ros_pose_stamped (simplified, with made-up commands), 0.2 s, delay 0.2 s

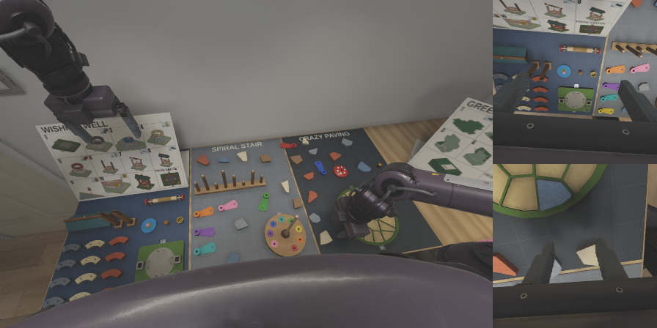R 264 -340 57, 0 0 -100, -100 8 0, 49. L 497 278 346, 0 0 -100, 0 -100 0, 110. Base. Head -8 56. Camera 125 -11 703, 55 -8 -83, -14 -99 0
right_pose: {position: {x: 0.2639, y: -0.3403, z: 0.0573}, orientation: {x: 0.680, y: -0.734, z: 0.001, w: 0.002}}
right_gripper: {position: 0.0493}
left_pose: {position: {x: 0.4967, y: 0.2784, z: 0.3458}, orientation: {x: -1.000, y: 0.000, z: 0.001, w: 0.001}}
left_gripper: {position: 0.1100}
base: {forward: 0.0000, left: 0.0000, turn_left: 0.000}
head: {pan: -0.139, tilt: 0.977}

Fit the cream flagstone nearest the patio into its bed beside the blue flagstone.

right_pose: {position: {x: 0.2436, y: -0.3046, z: 0.0553}, orientation: {x: 0.814, y: -0.581, z: 0.000, w: 0.000}}
left_pose: {position: {x: 0.4970, y: 0.2786, z: 0.3457}, orientation: {x: -1.000, y: 0.000, z: 0.001, w: 0.000}}
base: {forward: -0.0001, left: 0.0001, turn_left: 0.000}
head: {pan: -0.140, tilt: 0.977}
